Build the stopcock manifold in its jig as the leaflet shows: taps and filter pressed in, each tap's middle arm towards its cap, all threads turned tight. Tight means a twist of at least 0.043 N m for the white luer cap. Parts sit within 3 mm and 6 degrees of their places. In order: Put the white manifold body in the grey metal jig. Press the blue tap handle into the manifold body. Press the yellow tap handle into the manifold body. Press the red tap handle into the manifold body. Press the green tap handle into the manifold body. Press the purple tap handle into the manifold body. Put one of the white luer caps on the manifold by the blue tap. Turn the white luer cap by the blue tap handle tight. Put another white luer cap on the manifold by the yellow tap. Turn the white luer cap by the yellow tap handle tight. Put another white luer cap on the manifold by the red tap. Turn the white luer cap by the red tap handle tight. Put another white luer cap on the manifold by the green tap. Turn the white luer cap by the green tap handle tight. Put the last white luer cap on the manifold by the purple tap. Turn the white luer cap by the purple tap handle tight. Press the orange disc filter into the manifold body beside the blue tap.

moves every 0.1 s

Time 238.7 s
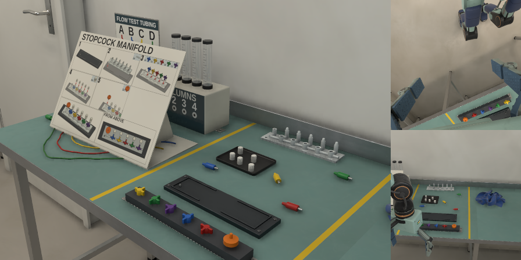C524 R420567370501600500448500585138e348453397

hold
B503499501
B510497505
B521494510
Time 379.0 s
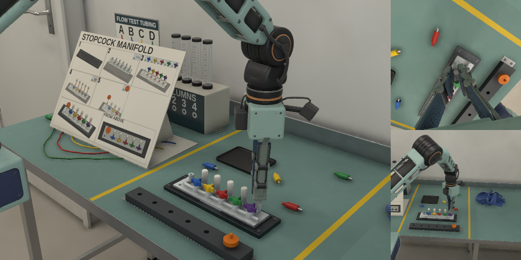C524 R526610438500600500492500400012e465488400

R499505499500554501500
R499505499499555500500
R499506499499555500500
R499506499499556500500
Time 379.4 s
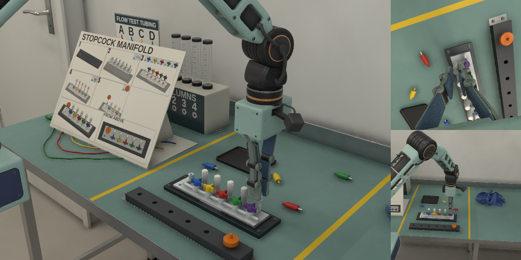C524 R526610438500600501422501437012e464485408

R498506499499556501500
R498506498499555501500
R498506498499556501500
R498506498499556501500
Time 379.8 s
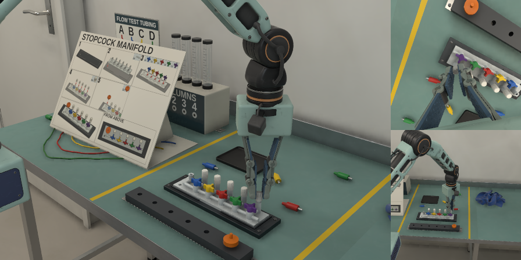C524 R526610438501600501401501513012e462483416

R498506498498557501500
R497506498498556501500
R497507499499556501500
R497507499499555501500
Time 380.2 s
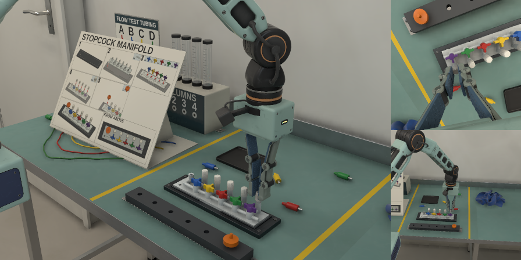C524 R526610438502600501441500581012e461482424

R497507499499557502500
R497507499499556502500
R497507499499556501500
R497507499499555501500
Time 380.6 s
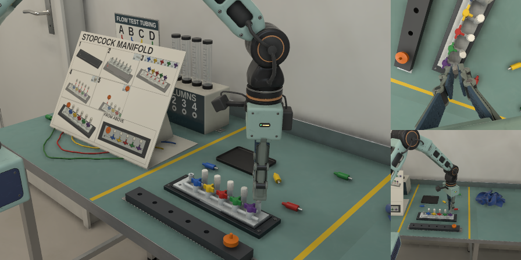C524 R526610438502600500519499598012e459483432

R497507500500556501500
R497507500500556502500
R497507500500556502500
R497507500499555501500e500508517
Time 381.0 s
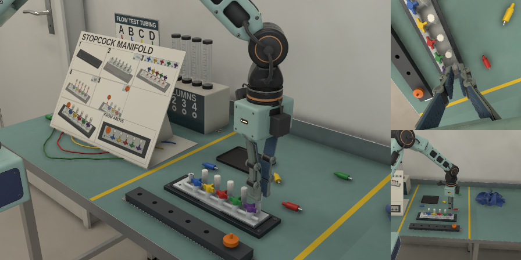C524 R526610438501600501585499553012e458484440

R497508501499555501500
R498508501500556501500
R498508501500556501500
R498508501500555501500
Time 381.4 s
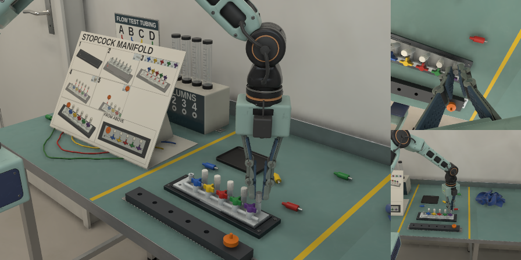C524 R526610438501600500597499474012e457486447

R498508500500555501500
R499508500500554501500
R499508500500549501500
R499508500499539501500
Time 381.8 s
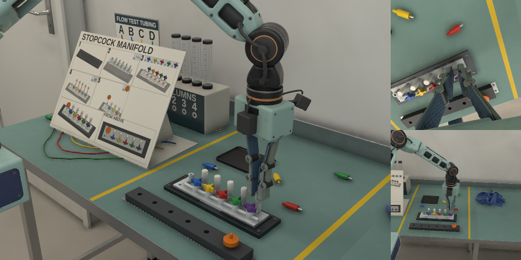C524 R526610438500600500554500416012e456490454

R499508500499524500500
hold
R499508500
hold
R499507500
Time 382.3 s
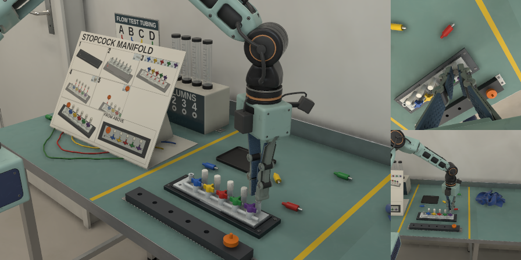C524 R525610438501600500542499409012e455491457

R499503500
R500499500500496501500
R500498500501485501500
R500498500501472500500
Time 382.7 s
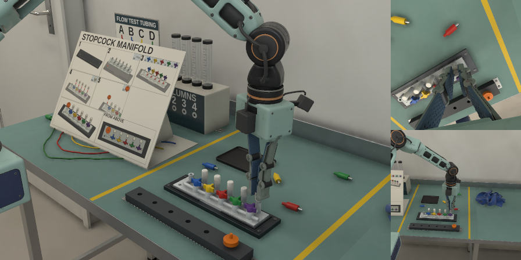C524 R526610438500600500555500417012e455491456

R500499500500459500500
R500500500500450500500
R500500500501447500500
R500500501501446500500
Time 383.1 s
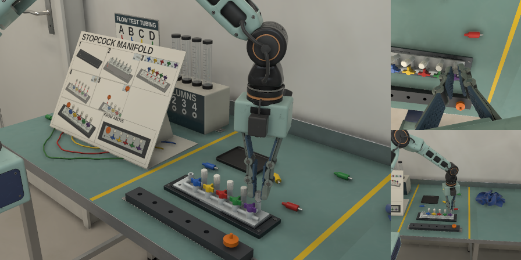C524 R526610437500600500597500474012e456487449

R500499501500444500500
R499500501500443501500
R499500500501444501500
R499500500501444501500
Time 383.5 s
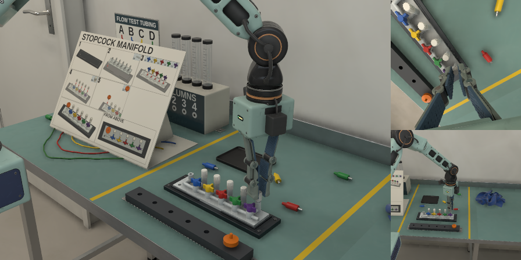C524 R526610438500600500584500554012e457484442

R500500499501444501500
R500500499500445501500
R500499500500445500500
R500499500500445500500
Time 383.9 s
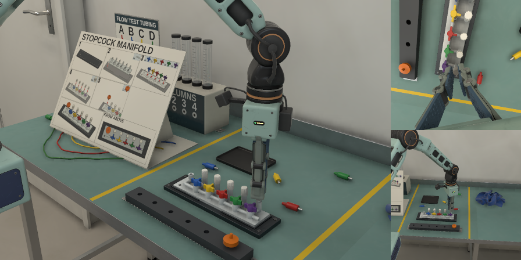C524 R525610438500600500519500598012e459483434

R500500500500444500500
R500500500501444500500
R500500500501445501500
R500500500500444501500
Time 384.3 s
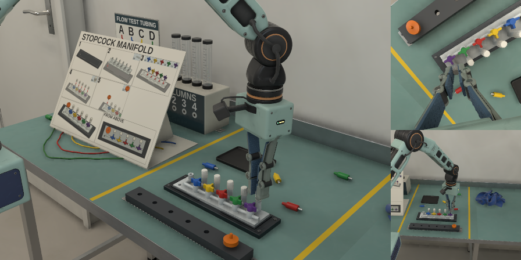C524 R526610438500600500441500581012e460482426

R500500500500444500500
R500500500501444500500
R499500500501444500500
R499500501501445501500
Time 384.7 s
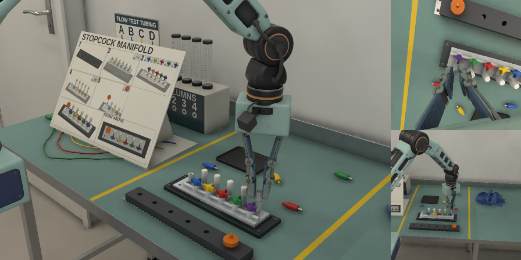C524 R526609437501600500401501513012e461483419

R499500501501444501500
R499501501501443501500
R498500500500444500500
R498500500500445500500
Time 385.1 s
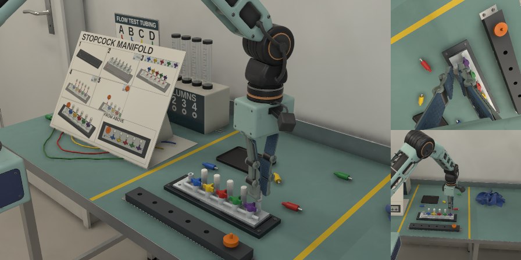C524 R526609438501600500423500436012e463484411

R499500500500444501500
R500501500501444501500
R500500499501445501500
R500500500501447500500
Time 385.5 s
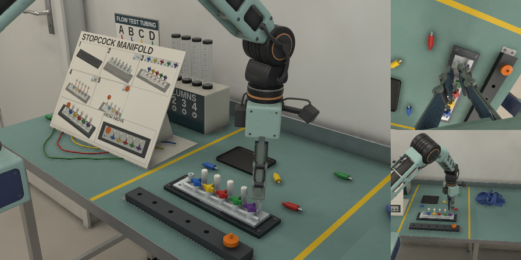C524 R526610437499600500493500400012e464487403

R500499500500451500500
R500500500500460500500
R500503500500475500500
R500506500501488500500
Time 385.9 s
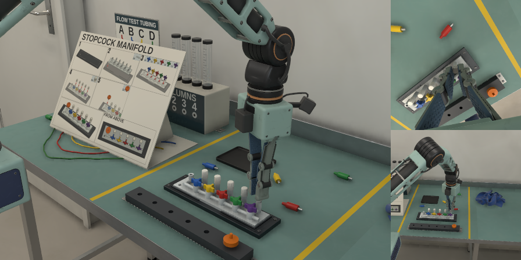C524 R526610437500600500540500408012e465490398

R500505500
R500505500500499500500
hold
hold
R501502501
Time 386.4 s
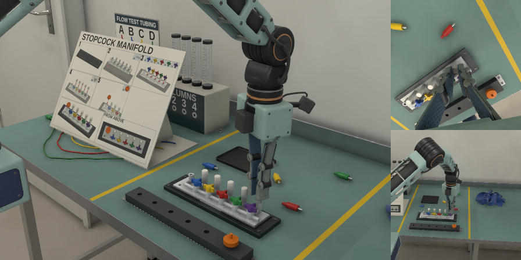C524 R526610437500600500542500409012e465490398

R502499501
R503498501
hold
hold
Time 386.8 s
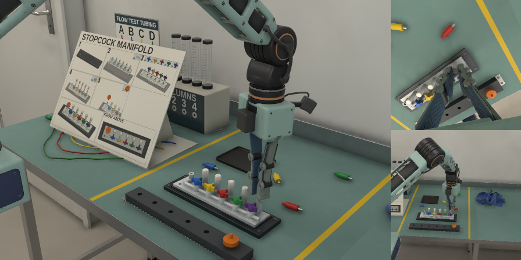C524 R526610437499600500542500409012e466491398

hold
R501502501
R501506501
hold
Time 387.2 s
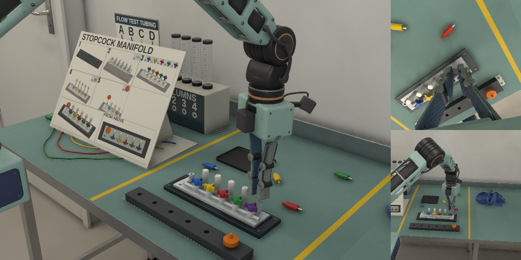C524 R526610438500600500542500409012e466491398

hold
hold
R501502500
R500499500
R498499499
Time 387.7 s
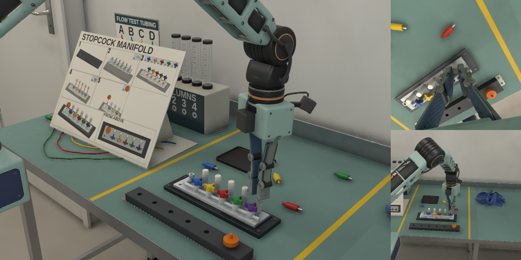C524 R526610438500600500542500409012e465490398

R495499498
hold
hold
R498500499
